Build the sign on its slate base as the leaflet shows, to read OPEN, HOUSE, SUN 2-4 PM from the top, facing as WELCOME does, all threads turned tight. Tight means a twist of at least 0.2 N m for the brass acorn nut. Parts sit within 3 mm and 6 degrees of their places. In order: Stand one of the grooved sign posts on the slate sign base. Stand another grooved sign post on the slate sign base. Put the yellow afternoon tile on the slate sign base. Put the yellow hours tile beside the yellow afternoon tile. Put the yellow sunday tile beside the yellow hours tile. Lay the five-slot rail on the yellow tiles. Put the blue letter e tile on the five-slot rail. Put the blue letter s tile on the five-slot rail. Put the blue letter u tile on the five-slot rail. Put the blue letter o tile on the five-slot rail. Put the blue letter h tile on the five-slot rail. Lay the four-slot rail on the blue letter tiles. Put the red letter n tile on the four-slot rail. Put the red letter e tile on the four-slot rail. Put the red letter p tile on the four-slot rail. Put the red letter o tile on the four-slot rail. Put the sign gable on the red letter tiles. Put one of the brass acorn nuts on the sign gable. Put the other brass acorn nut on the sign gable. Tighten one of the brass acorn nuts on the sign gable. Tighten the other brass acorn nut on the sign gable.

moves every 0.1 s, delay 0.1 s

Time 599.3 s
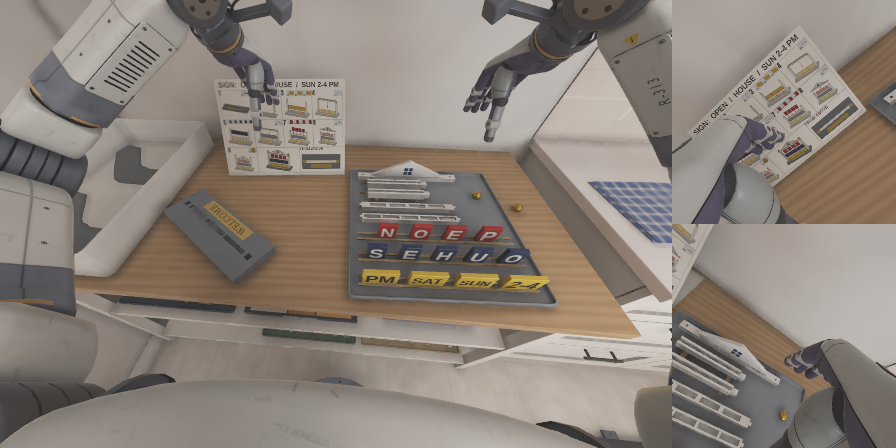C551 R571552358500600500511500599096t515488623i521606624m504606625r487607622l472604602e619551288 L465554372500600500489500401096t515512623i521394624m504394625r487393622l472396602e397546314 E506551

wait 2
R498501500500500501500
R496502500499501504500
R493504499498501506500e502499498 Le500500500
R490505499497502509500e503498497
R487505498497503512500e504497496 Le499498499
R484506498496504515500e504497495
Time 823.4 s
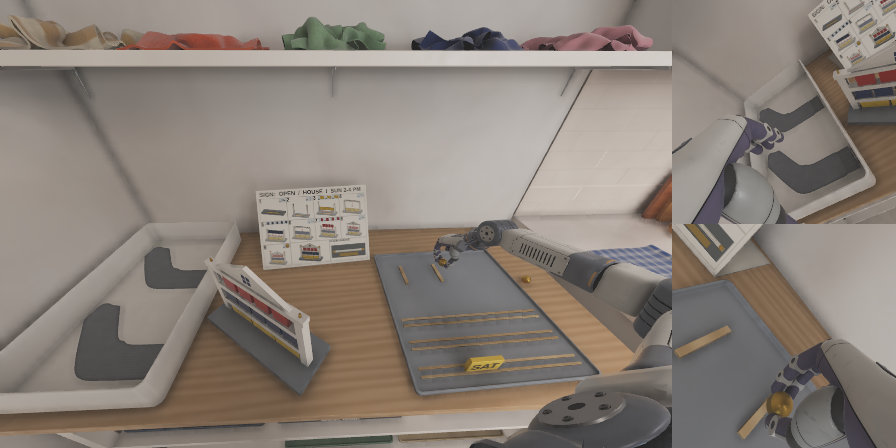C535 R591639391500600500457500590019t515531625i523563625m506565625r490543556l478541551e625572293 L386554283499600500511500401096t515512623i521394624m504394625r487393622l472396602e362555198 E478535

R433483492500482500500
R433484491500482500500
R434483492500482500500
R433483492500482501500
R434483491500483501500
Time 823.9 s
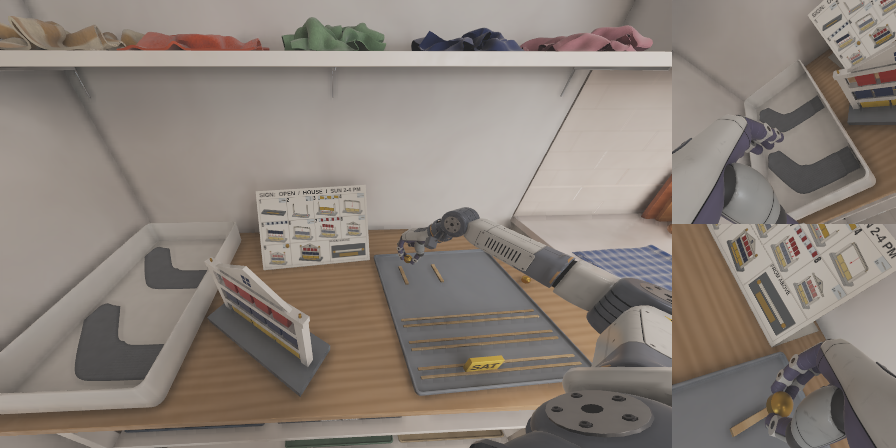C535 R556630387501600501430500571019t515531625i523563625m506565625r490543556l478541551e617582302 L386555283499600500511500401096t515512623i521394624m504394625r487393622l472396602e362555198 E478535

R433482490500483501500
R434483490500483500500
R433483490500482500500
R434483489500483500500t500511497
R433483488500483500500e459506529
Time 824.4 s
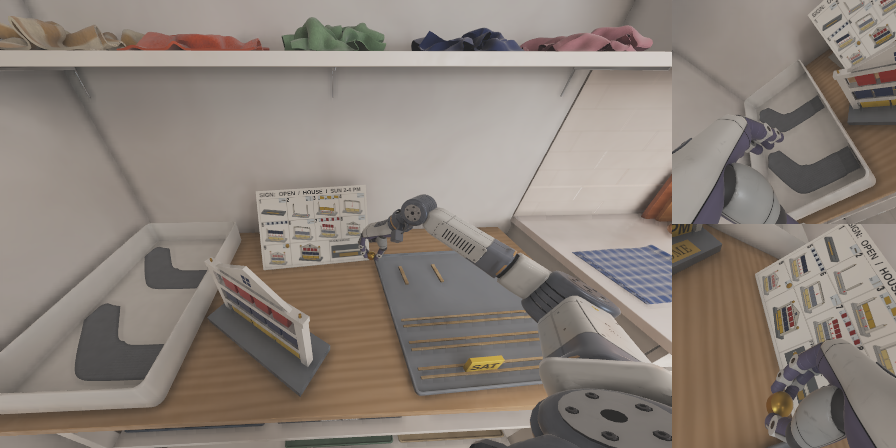C535 R523622383500600501412500548019t515530625i523563625m506565625r490543556l478541551e601591315 L386555283499600500511500401096t515512623i521394624m504394625r487393622l472396602e362555198 E478535

R434482488500483500500
R435482488500483500500
R435482487500484501500
R435481487500485501500
R435480486500485500500
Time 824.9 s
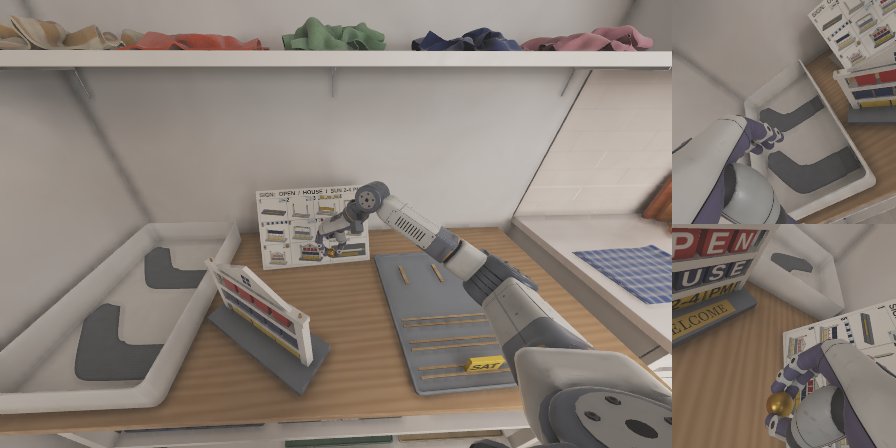C535 R494614377500600501403500525019t515530625i523563625m506565625r490543556l478541551e583591326 L386555283499600500511500401096t515512623i521394624m504394625r487393622l472396602e362555198 E478535

R436479486500485500500
R436479485500486500500
R436478485500486501500
R436477485500487500500
R437476485500487500500
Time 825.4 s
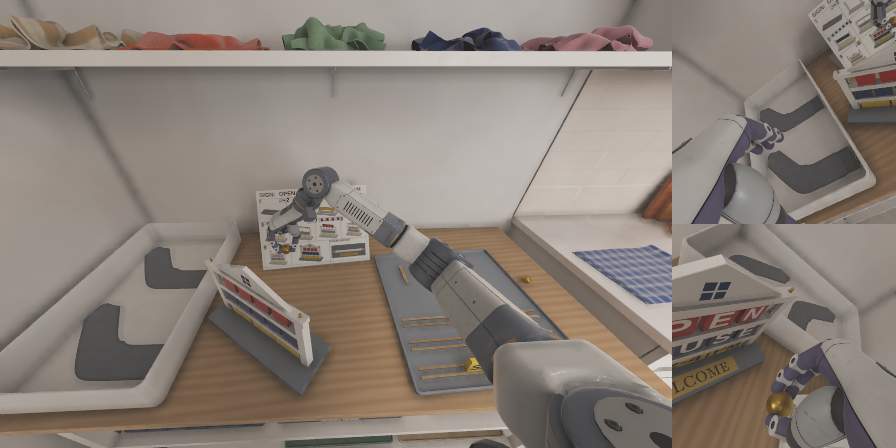C535 R463604371500600500400500500019t515530625i523563625m506565625r490543556l478541551e555587334 L386555283499600500511500401096t515512623i521394624m504394625r487393622l472396602e362555198 E478535

R436478484500488500500
R436481483500490501500
R436487483501492501500
R439495484501494500500e444474486
R448503487501495500500e453474486
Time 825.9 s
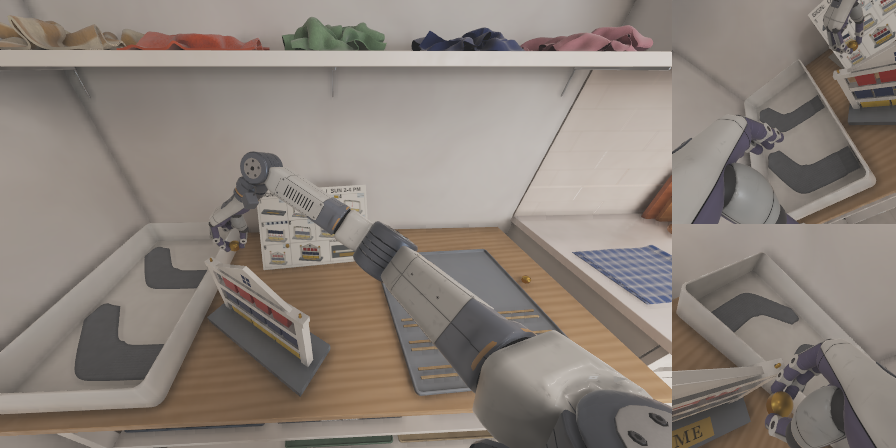C535 R432596363500600500402500483019t515530625i523563625m506565625r490543556l478541551e525575333 L386555283499600500511500401096t515512623i521394624m504394625r487393622l472396602e362555198 E478535

R462506491e467479489
R479506495t499511497e483489494
R492503498
hold
hold
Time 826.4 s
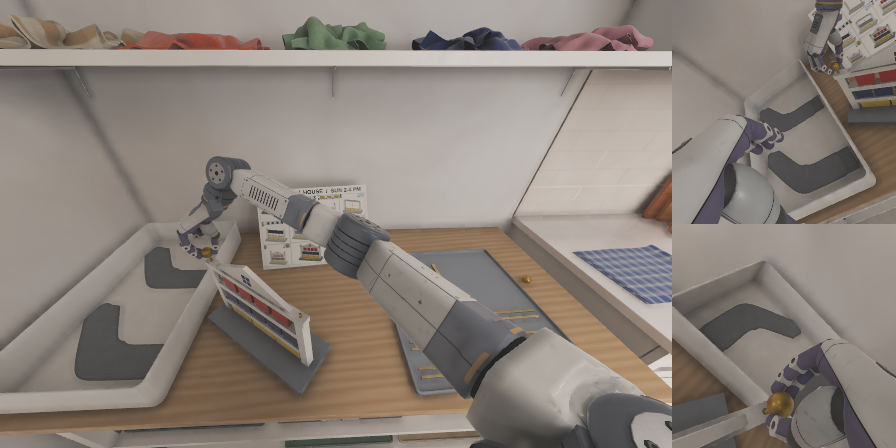C535 R418598360500600501402500479019t514531625i523563625m506565625r490543556l478541551e510567329 L386554283500600500511500401096t515512623i521394624m504394625r487393622l472396602e362555198 E478535

hold
R501502500498500499500
R502504500497499499500e497496500
R501505500497499499500e499495499
R501504500e501496501
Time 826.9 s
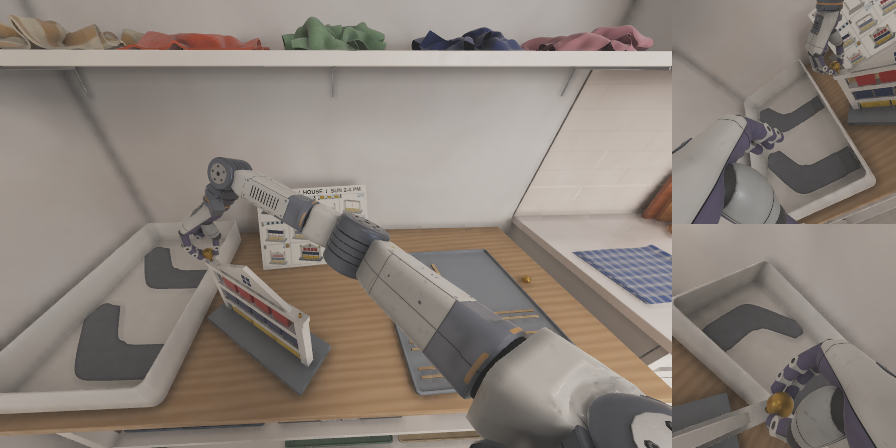C535 R419599360501600498402500479019t514531625i523563625m506565625r490543556l478541551e510567328 L386555283500600500511500401096t515512623i521394624m504394625r487393622l472396602e362555198 E478535

R500506500e502500500
R500507500e502500501
R500506500
hold
hold
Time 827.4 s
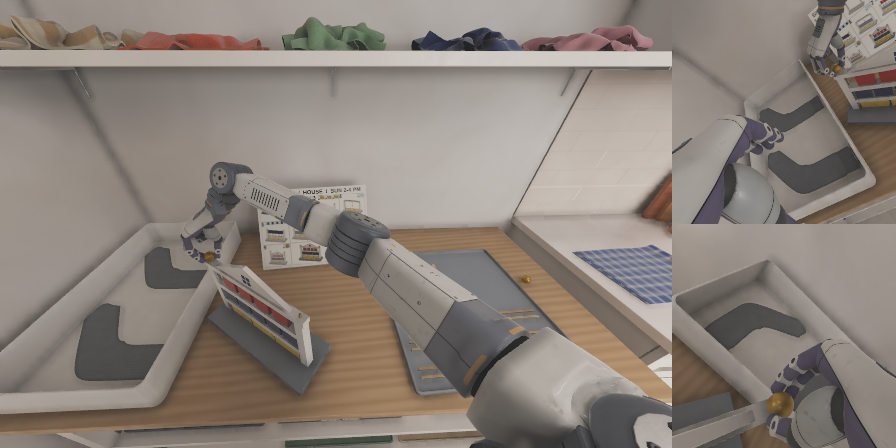C535 R419601360501600498402500479019t514531625i523563625m506565625r490543556l478541551e510566329 L386555283500600500511500401096t515512623i521394624m504394625r487393622l472396602e362555198 E478535

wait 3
R500501500
hold
hold
R499501501500519500500e519498510
R499501500501537499500
R500501499500548499500t502510497
R500501499500548499500 L501500500
R498501500500550499500
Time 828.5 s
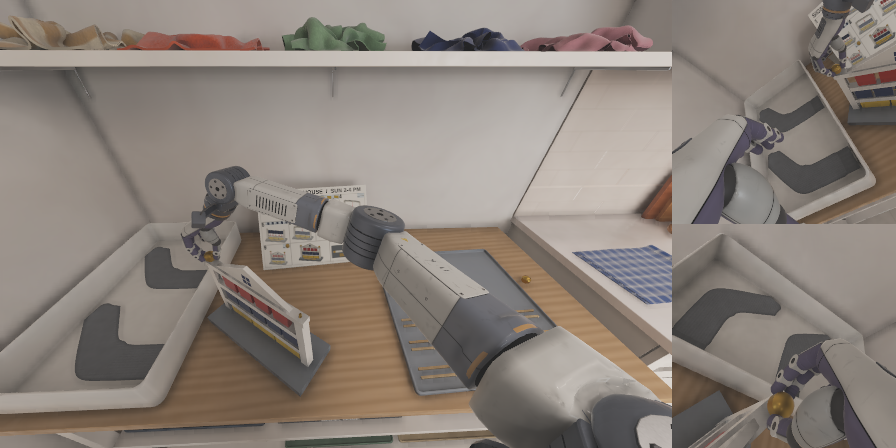C535 R418601360501600498401502517019t513530624i523563625m506565625r490543556l478541551e518565333 L386555283500600500510500401096t515512623i521394624m504394625r487393622l472396602e362555198 E478535

R497502500501552499500
R497501499501555499500e479483492
R499501500500557499500
R499501501500554499500
R499501500500536499500
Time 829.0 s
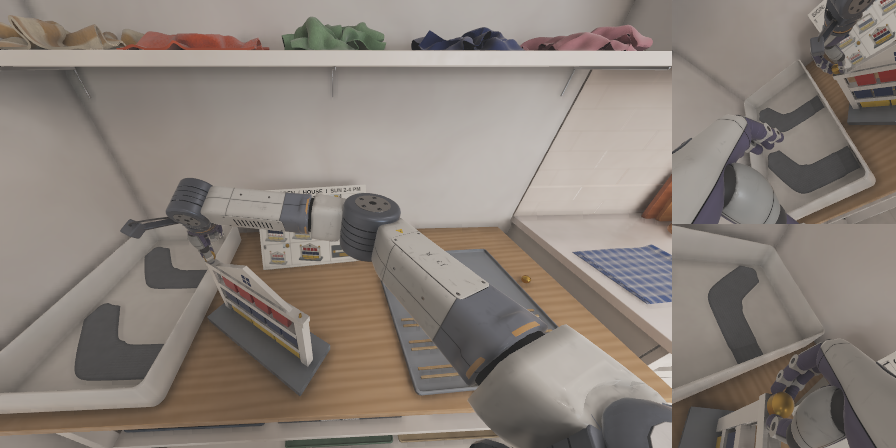C535 R418601360501600498450502586019t514530624i523563625m506565625r490543556l478541551e513558331 L386554283499600500511500401096t515512623i521394624m504394625r487393622l472396602e362555198 E478535

hold
hold
R501501501500500500500
Rt503511497
hold
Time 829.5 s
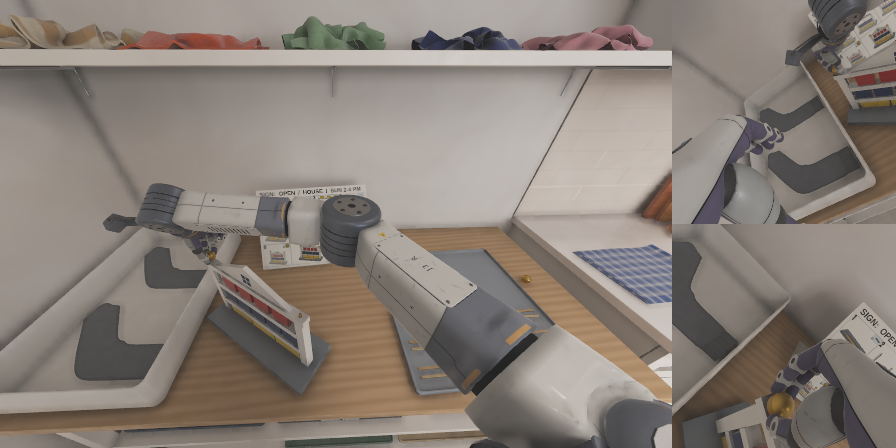C535 R418601360500600498479502598019t514530624i523563625m506565625r490543556l478541551e506557327 L386554283499600500511500401096t515512623i521394624m504394625r487393622l472396602e362555198 E478535

hold
hold
hold
R501501500501502500500t501506499i500497499m500496499
R501501501502504501500t500501500i500499500m500499500
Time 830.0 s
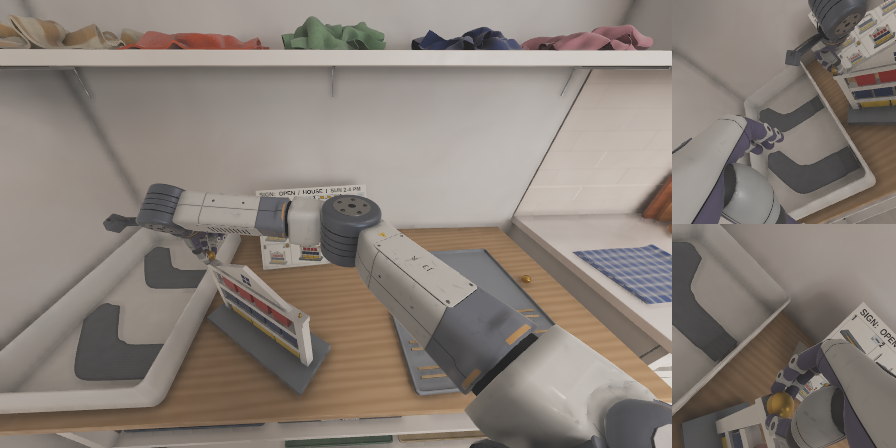C535 R418601360500600498479502598019t515530624i523563625m506565625r490543556l478541551e506557327 L386554283500600500511500401096t515512623i521394624m504394625r487393622l472396602e362555198 E478535

Rt500498500i500502500m500502500
Rt500496500i500504500m500504500
R501500500t500492500i500510500m500509500r500499502l500499502
Rt500492500m500507500r500498504
Rt501495500m500503500r500497505l501498505
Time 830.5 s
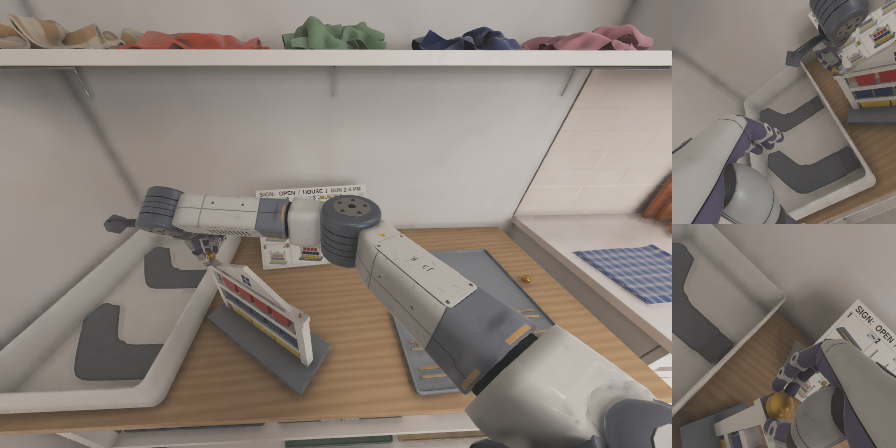C535 R418601360499600500482500598035t514522625i524571625m506573625r490542558l478541553e506557327 L386554283500600500511500401096t515512623i521394624m504394625r487393622l472396602e362555198 E478535

Rr500499506l501499503
hold
Rr500500504l500500502
Rr500500502
R500496500r500500502
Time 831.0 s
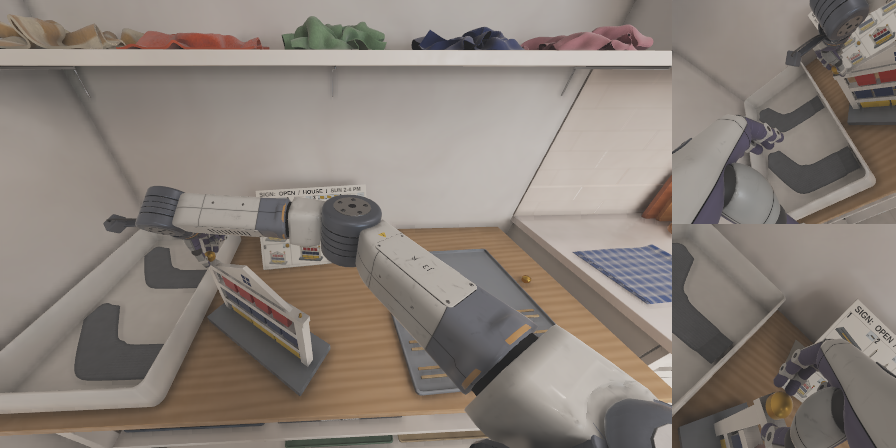C535 R418601360499600500482500598038t515520625i524573625m506572625r490540564l479539557e507557327 L386554283500600500511500401096t515512623i521394624m504394625r487393622l472396602e362555198 E478535

R500488500l500500502
R502482501
R505483502500498500500
R515488506500492499500e520492511
R529491512500485500500l501500501e541495521
